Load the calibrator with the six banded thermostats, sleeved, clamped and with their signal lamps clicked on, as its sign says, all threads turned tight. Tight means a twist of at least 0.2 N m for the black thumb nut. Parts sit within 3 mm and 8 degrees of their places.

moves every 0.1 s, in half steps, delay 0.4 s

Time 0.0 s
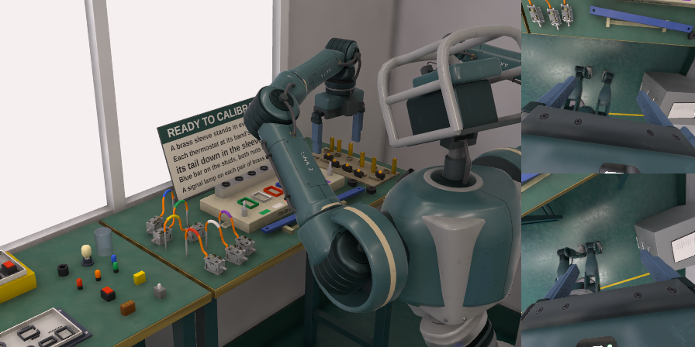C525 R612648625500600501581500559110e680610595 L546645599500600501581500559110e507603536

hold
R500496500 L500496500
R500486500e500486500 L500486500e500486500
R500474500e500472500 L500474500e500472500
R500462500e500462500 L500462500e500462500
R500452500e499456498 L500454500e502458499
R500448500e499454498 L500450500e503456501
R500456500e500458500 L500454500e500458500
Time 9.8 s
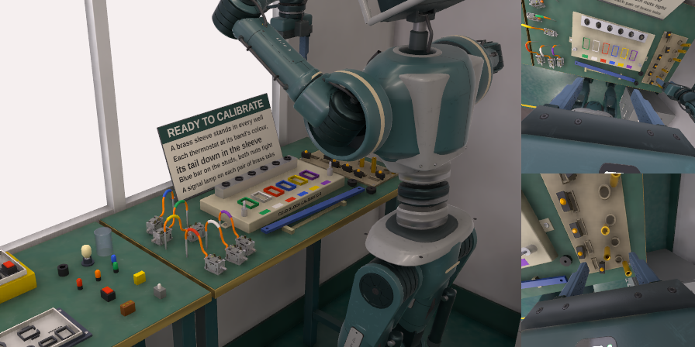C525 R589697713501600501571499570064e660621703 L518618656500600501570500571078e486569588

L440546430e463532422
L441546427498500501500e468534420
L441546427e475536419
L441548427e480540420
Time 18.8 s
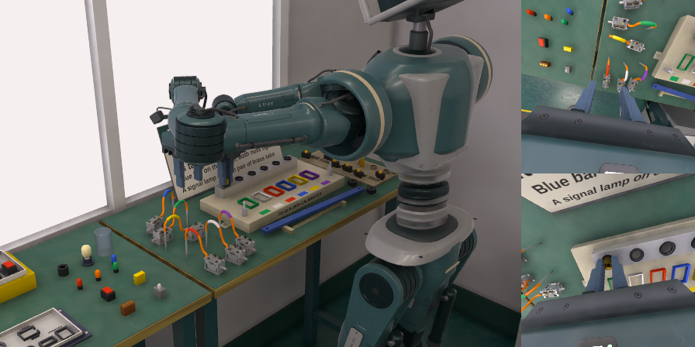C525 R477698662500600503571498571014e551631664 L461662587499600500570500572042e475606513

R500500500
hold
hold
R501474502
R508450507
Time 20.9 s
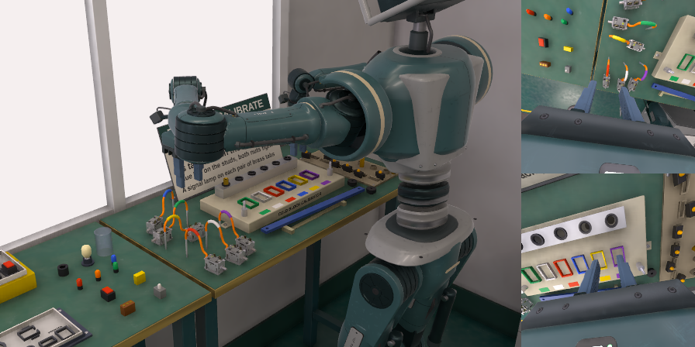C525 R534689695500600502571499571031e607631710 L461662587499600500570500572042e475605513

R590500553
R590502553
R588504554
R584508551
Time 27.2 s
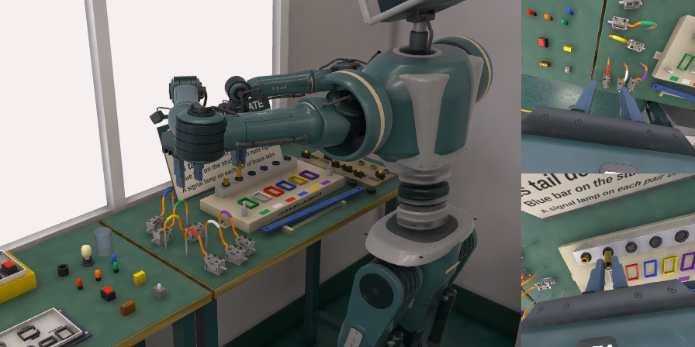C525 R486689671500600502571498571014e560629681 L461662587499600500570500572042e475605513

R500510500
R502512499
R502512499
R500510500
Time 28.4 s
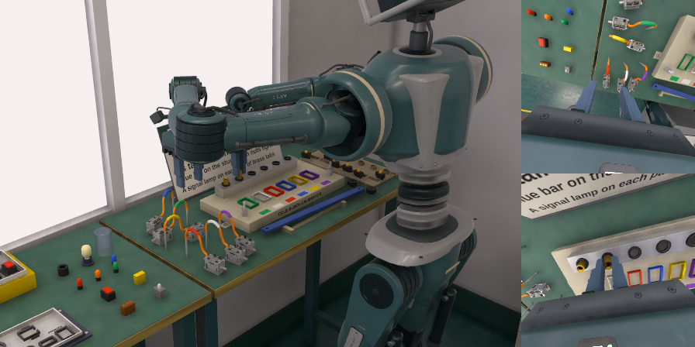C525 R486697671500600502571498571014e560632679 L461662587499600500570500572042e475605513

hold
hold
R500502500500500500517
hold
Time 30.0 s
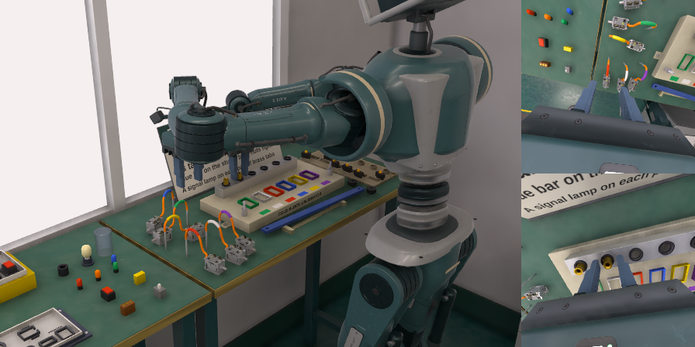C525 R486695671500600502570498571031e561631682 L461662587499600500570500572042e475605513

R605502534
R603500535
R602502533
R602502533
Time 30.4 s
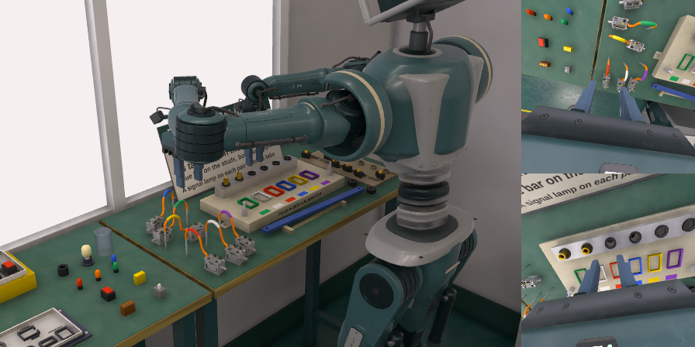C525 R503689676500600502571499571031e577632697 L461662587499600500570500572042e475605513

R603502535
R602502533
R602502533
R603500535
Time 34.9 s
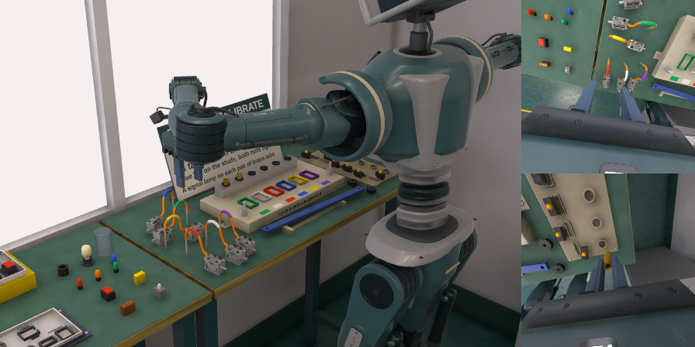C525 R602691709500600501571499571014e672614695 L461662587499600500570500572042e475605513

R399492473e405528551
R398498471e396526543
R398500471
R397500474501500502500
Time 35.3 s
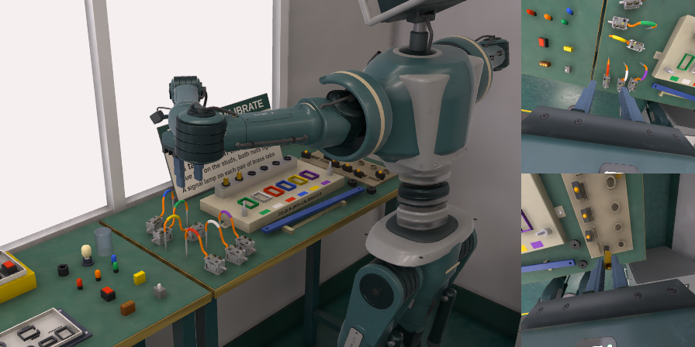C525 R585682705501600501571499571014e659619704 L461662587499600500570500572042e475605513

R396500472
R398500471
R398500471
R398500471
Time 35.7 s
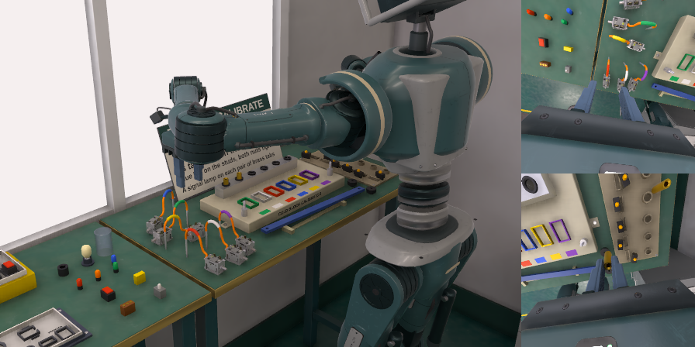C525 R562682698501600501571499571014e635625711 L461662587499600500570500572042e475605513

R399500473
R396500472
R398500471
R399500473
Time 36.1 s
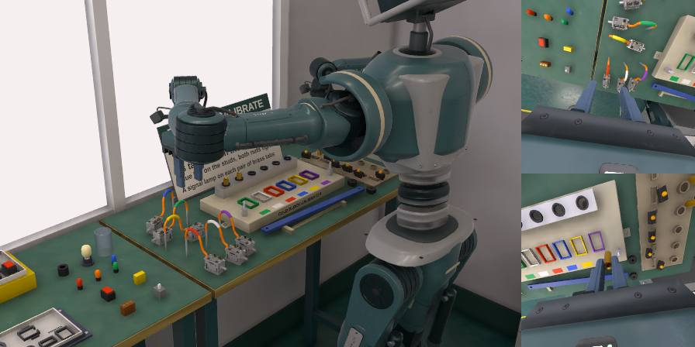C525 R542682693501600501571499571014e617628712 L461662587499600500570500572042e475605513

R399500473
R401502472
R411510475
R430520482
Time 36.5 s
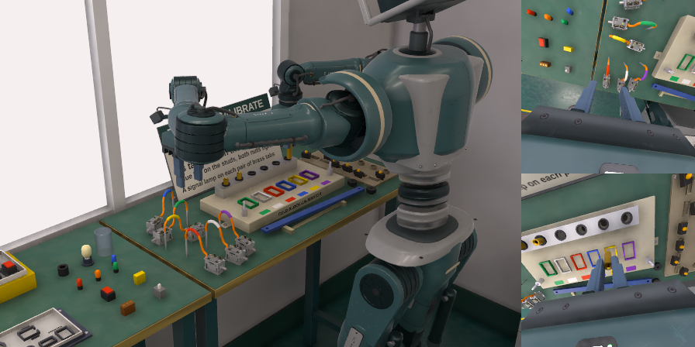C525 R517682686501600501571499571014e588629705 L461662587499600500570500572042e475605513

R457528490
R480532497
R496520500
hold
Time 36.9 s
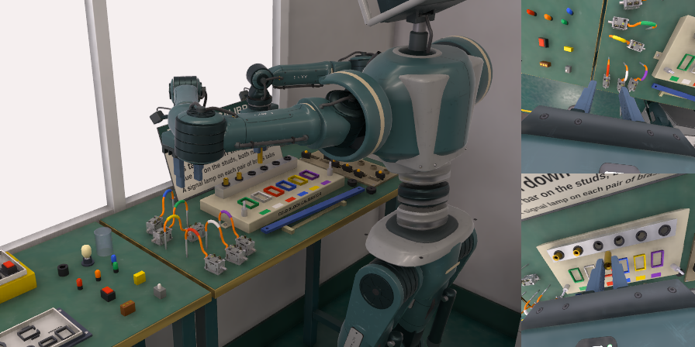C525 R497684680501600502571498571014e571628693 L461662587499600500570500572042e475605513

R501500502
hold
hold
R500502500
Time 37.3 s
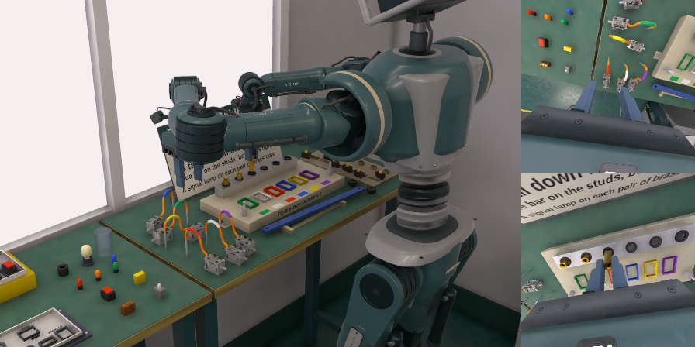C525 R495688680500600502571499571014e569630691 L461662587499600500570500572042e475605513

R500506500
R500510500
R500512500
R500512500
R500510500
R500510500
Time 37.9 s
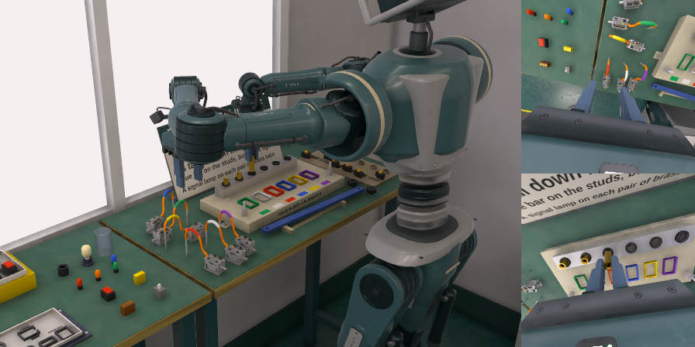C525 R495689680500600502571499571014e569630691 L461662587499600500570500572042e475605513

R500512500
R500512500
R500510500
R500510500
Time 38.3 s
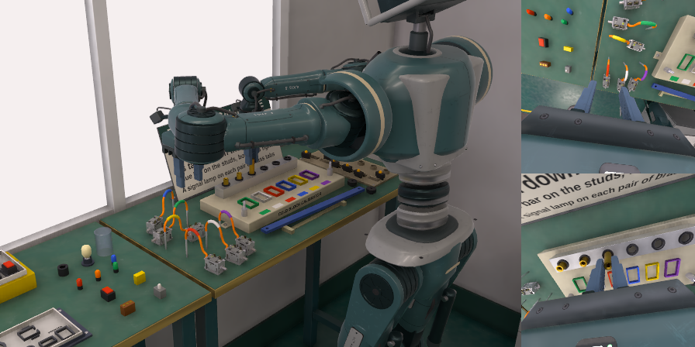C525 R495692680500600502571499571014e569631690 L461662587499600500570500572042e475605513

R500512500
R500512500
R500510500
R500510500
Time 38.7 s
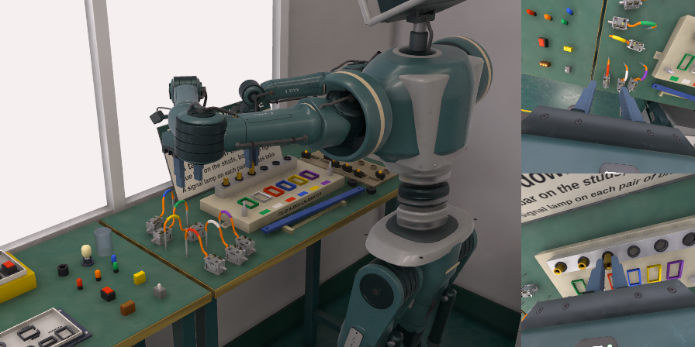C525 R495694680500600502570499571014e569633690 L461662587499600500570500572042e475605513

R500510500
R500512500
R500508500
hold
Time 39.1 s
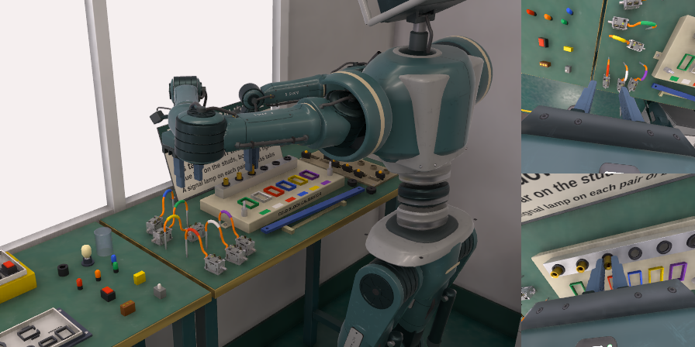C525 R495697680500600502571499571014e569634689 L461662587499600500570500572042e475605513

hold
R500502500500500500517
hold
R500502500
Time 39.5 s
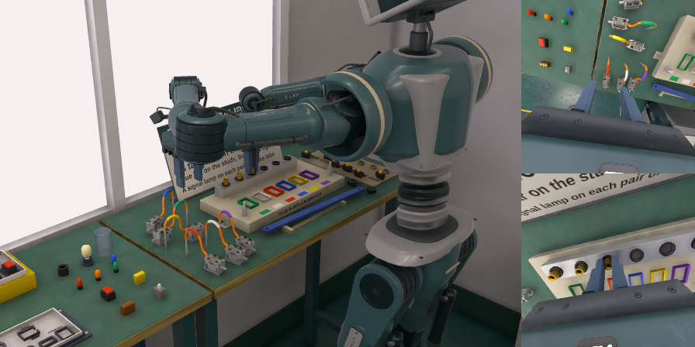C525 R495699680500600502570499571014e568634689 L461662587499600500570500572042e475605513

hold
hold
hold
R501474502
R508450507
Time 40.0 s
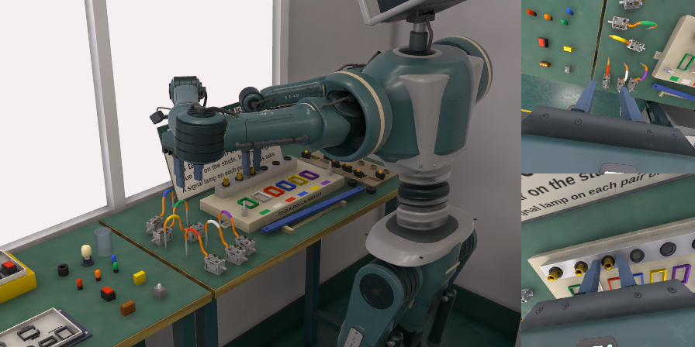C525 R495699680500600502570499571031e568634689 L461662587499600500570500572042e475605513

R530452528
R553470552
R567484569
R575494572
R577500573
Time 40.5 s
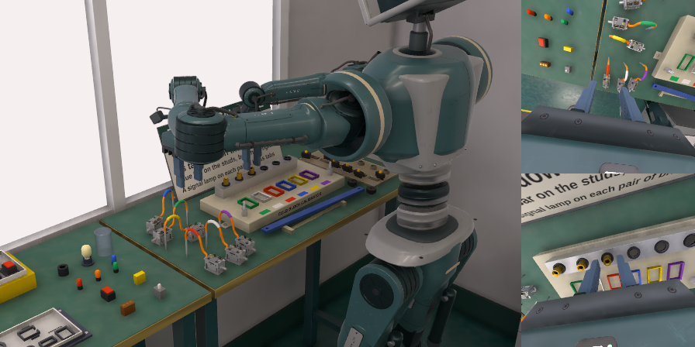C525 R496692681500600502570499571031e572631693 L461662587499600500570500572042e475605513

R575502572
R576502574
R576500574
R576500574
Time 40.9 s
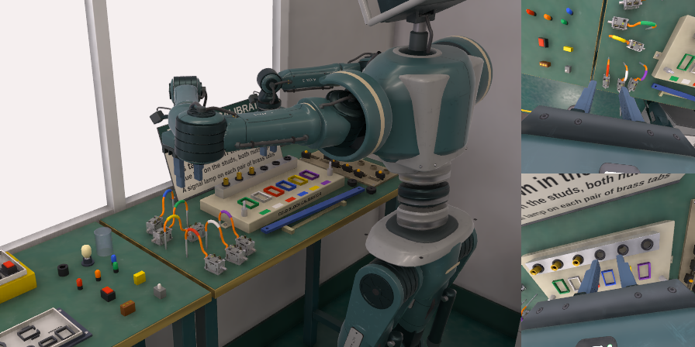C525 R511689696500600502571499571031e588629704 L461662587499600500570500572042e475605513

R576500576
R576500576
R576500574
R576500574
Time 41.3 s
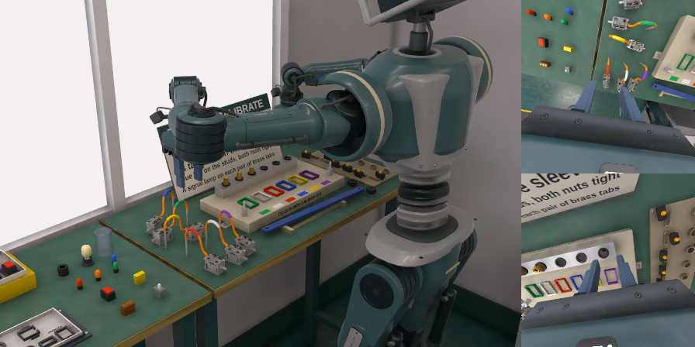C525 R528689712500600502571499571031e605628710 L461662587499600500570500572042e475605513

R574500575
R576502576
R573508573
R562524561499500498500
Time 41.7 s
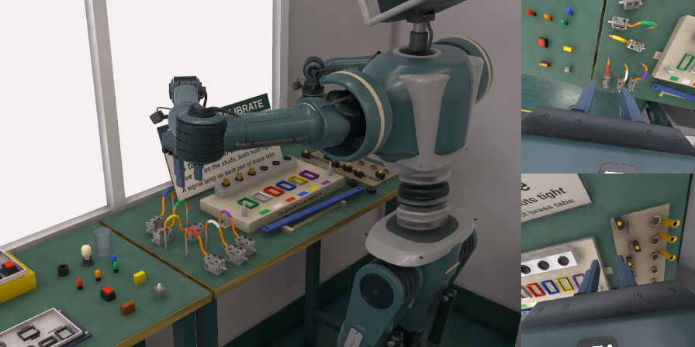C525 R545689729500600501570499571031e620626712 L461662587499600500570500572042e475605513

R545536544
R526540525
R510534511
R502520504
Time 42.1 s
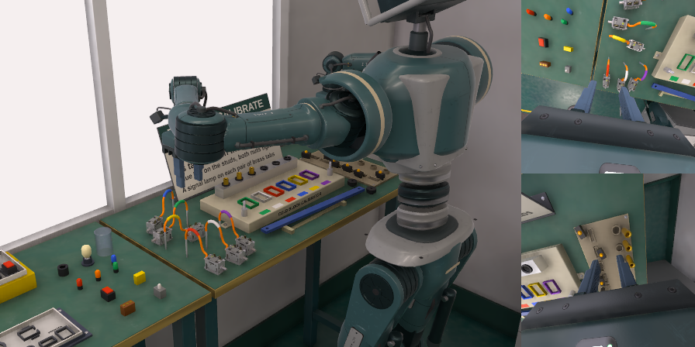C525 R562690745500600501571499571031e629626712 L461662587499600500570500572042e475605513

hold
R499500498
hold
hold
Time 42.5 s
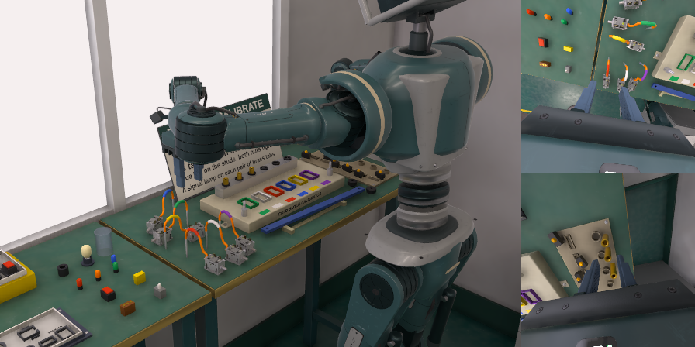C525 R567698750501600501570499571031e629628712 L461662587499600500570500572042e475605513

R501514497
R499528494
R499530494
R499524498
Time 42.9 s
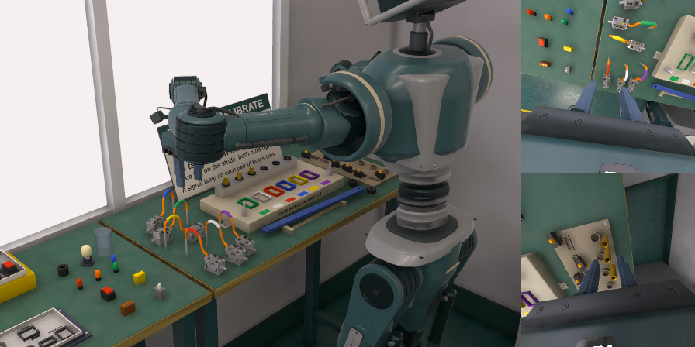C525 R567698750501600501570499571031e629628712 L461662587499600500570500572042e475605513

R503514501
R501504502
hold
R500500500500500500477
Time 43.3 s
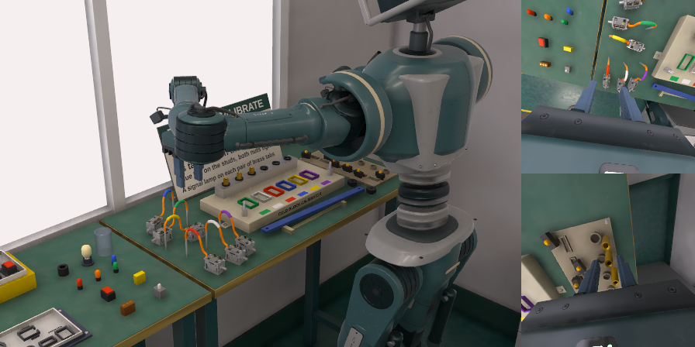C525 R567704749501600501570499571031e628630711 L461662587499600500570500572042e475605513

hold
hold
hold
hold
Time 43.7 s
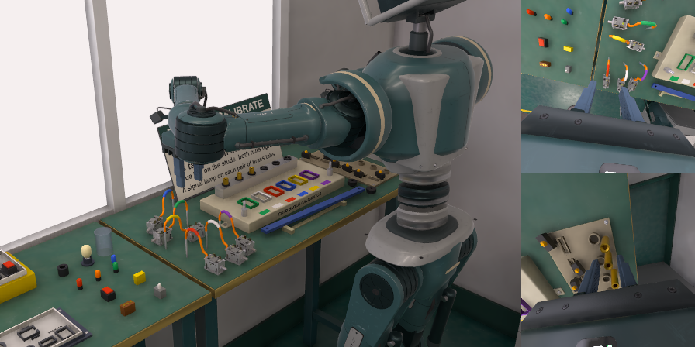C525 R567705749501600501570499571027e628631711 L461662587499600500570500572042e475605513

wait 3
R497472499
R496444496
R487428488
R478428478
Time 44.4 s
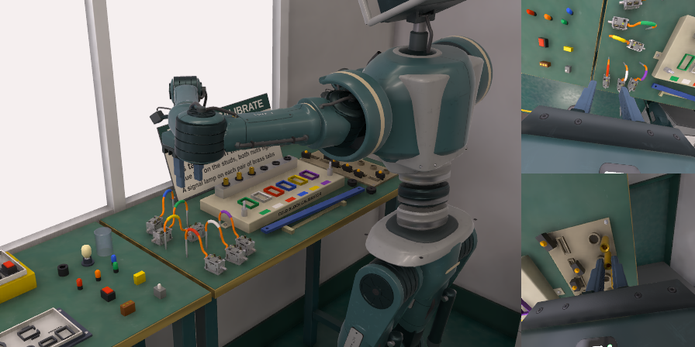C525 R567705749501600501570499571014e628631711 L461662587499600500570500572042e475605513

R460438460
R440452443500500500500
R427474432
R424492424
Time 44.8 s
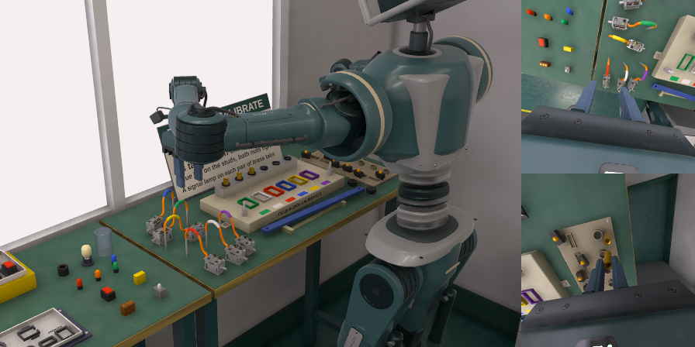C525 R565693747501600501570499571014e629626712 L461662587499600500570500572042e475605513

R421498423
R421500423
R421500423
R422500425
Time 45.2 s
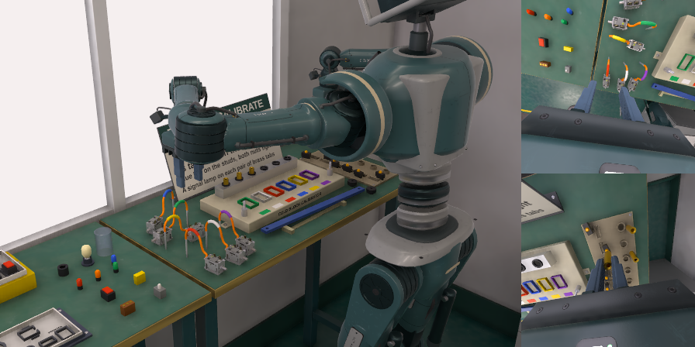C525 R551684734501600501571499571014e621625713 L461662587499600500570500572042e475605513

R421500423
R421500423
R421500423501500502500
R422500425
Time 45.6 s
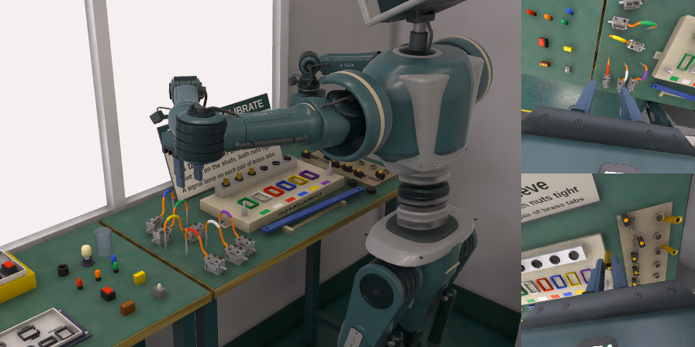C525 R533684717501600501571499571014e605627711 L461662587499600500570500572042e475605513

R429502431
R440506443
R460516462
R478522480
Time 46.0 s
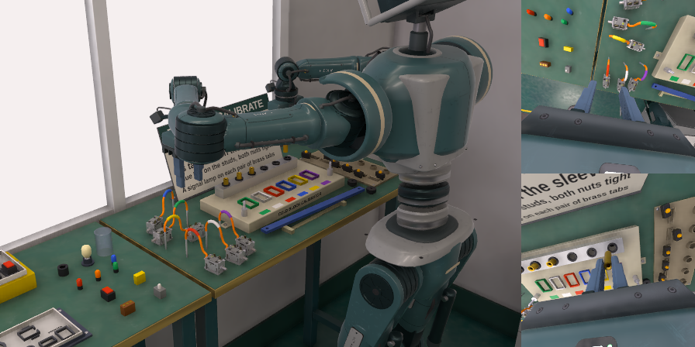C525 R516684700501600502571499571014e588628705 L461662587499600500570500572042e475605513

R492516493
R499506498
hold
hold
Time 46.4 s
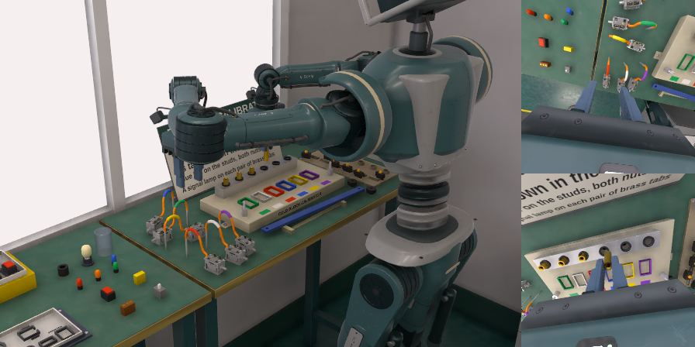C525 R504687689500600502571499571014e578629699 L461662587499600500570500572042e475605513

R500500500
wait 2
R500502500
R500508500
R500510500
R499510498
R500510500
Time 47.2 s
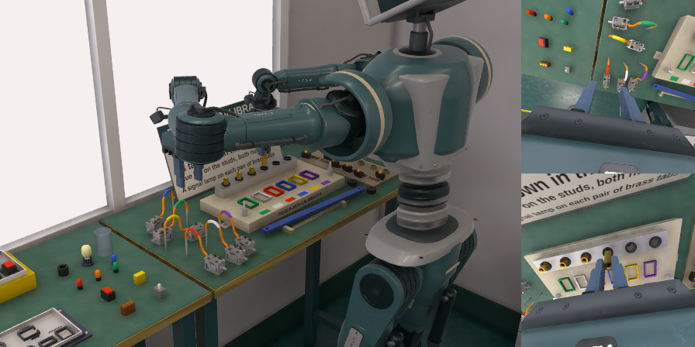C525 R504688689500600502571499571014e578630698 L461662587499600500570500572042e475605513

R500512500
R500512500
R500510500
R500510500
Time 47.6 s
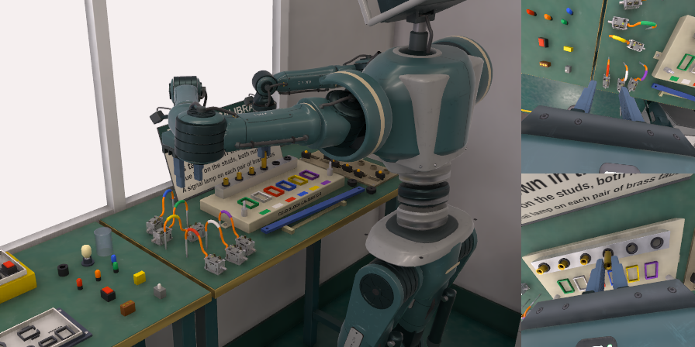C525 R504691689500600502571499571014e578631698 L461662587499600500570500572042e475605513

R500510500
R500510500
R500512500
R500512500
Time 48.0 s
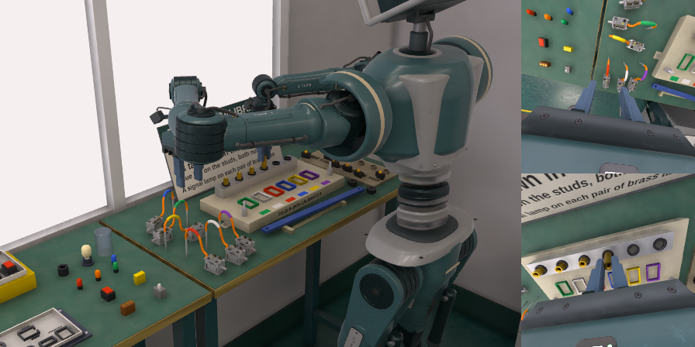C525 R504693689500600502571499571014e578632698 L461662587499600500570500572042e475605513

R500510500
R500510500
R500512500
R500512500
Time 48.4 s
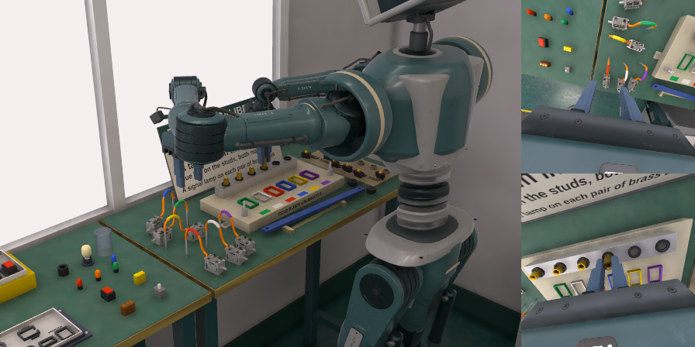C525 R504696689500600502571499571014e578633697 L461662587499600500570500572042e475605513

R500508500
hold
hold
R500502500500500500517
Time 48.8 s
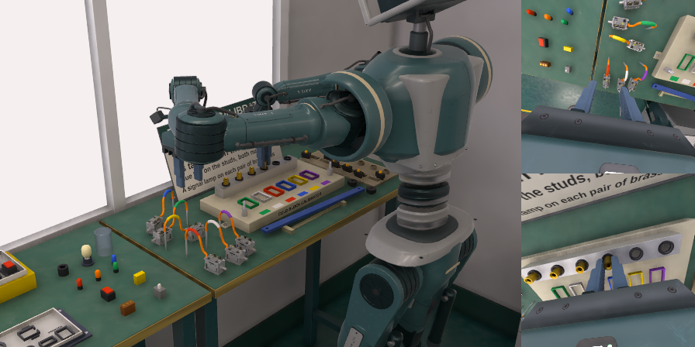C525 R504698689500600502571499571014e578634697 L461662587499600500570500572042e475605513

hold
hold
hold
hold
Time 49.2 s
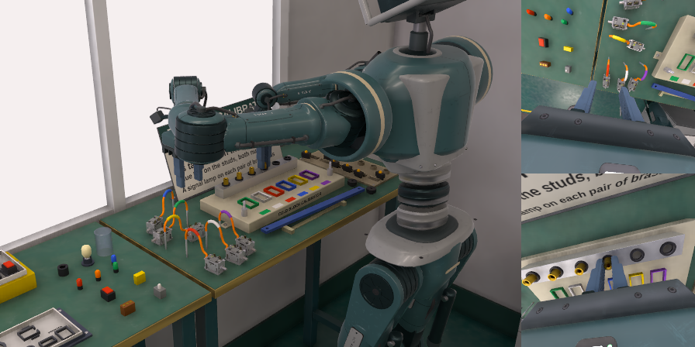C525 R504699689500600502570499571014e578634697 L461662587499600500570500572042e475605513

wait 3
R503474501
R508450507
R525452532
R546468555
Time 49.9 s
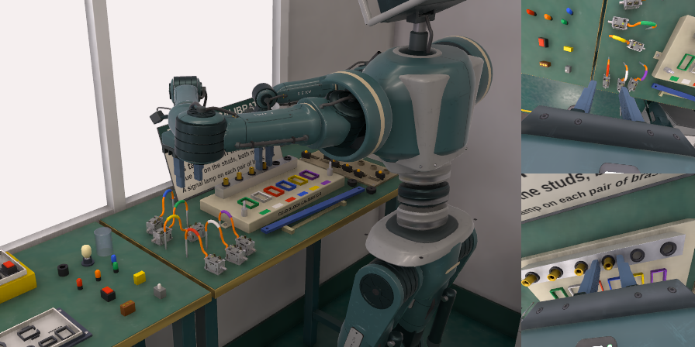C525 R504699689500600502570499571031e578635697 L461662587499600500570500572042e475605513

R560484570
R568496577
R569500579
R567500578
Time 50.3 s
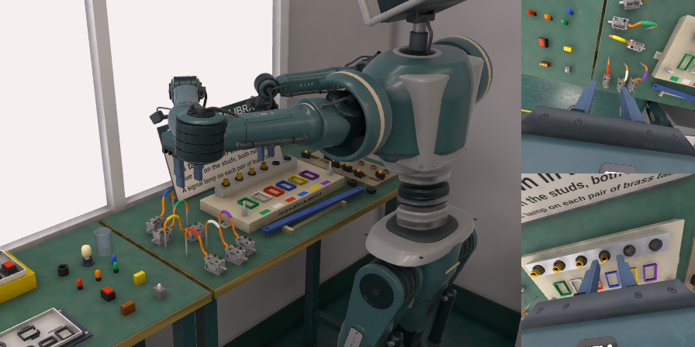C525 R508690693500600502571499571031e584630702 L461662587499600500570500572042e475605513

R567500580
R570502581
R570502581
R567500580
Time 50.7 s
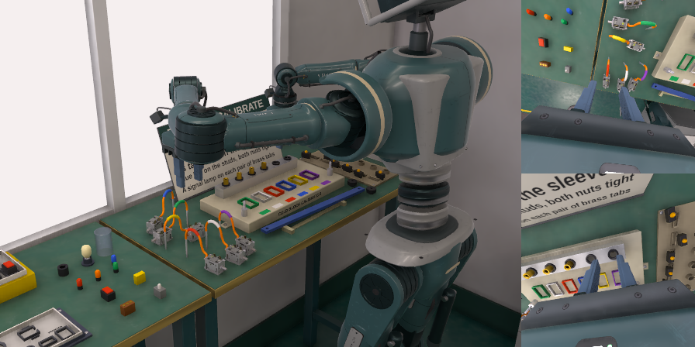C525 R523689710500600502571499571031e599629709 L461662587499600500570500572042e475605513

R567498580499500498500
R569500579
R569502579
R567508578
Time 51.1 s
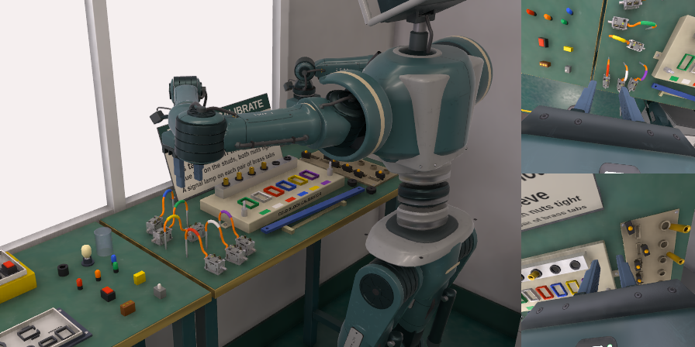C525 R538689728500600501571499571031e612627712 L461662587499600500570500572042e475605513

R556522566
R542538548
R522540527
R508534512
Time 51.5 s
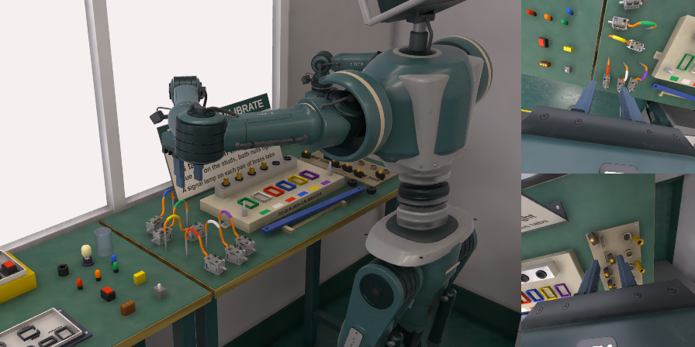C525 R553689746501600501570499571031e620626713 L461662587499600500570500572042e475605513

R501520502
hold
hold
hold
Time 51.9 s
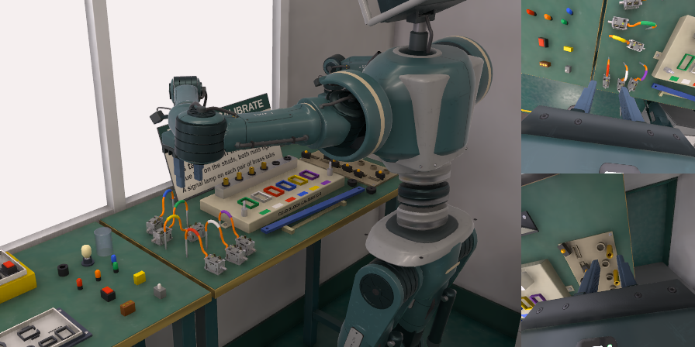C525 R561697755501600501570499571031e621629712 L461662587499600500570500572042e475605513

hold
R500514500
R501528502
R501532502
R500524500
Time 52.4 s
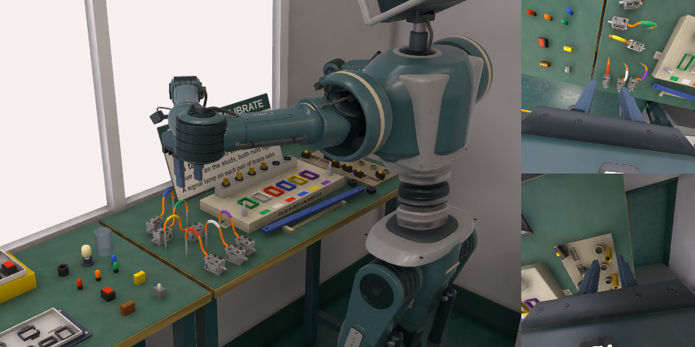C525 R561698755501600501570499571031e621629712 L461662587499600500570500572042e475605513

R499512498
hold
hold
R500500500500500500477
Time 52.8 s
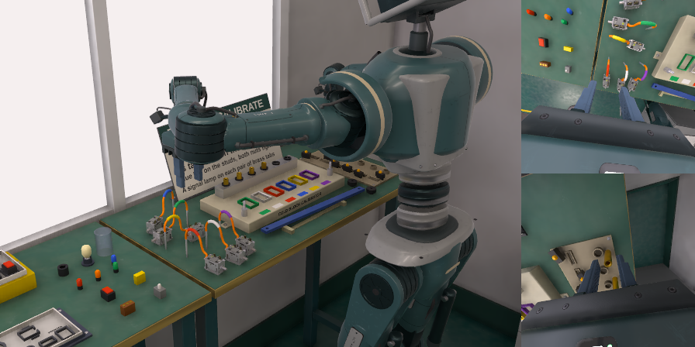C525 R562704755501600501570498571031e620631711 L461662587499600500570500572042e475605513

hold
hold
hold
hold
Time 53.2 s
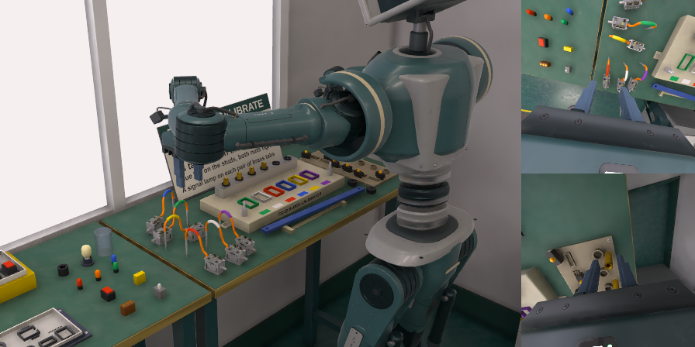C525 R562705755501600501570498571030e620631711 L461662587499600500570500572042e475605513

hold
hold
hold
R499472498
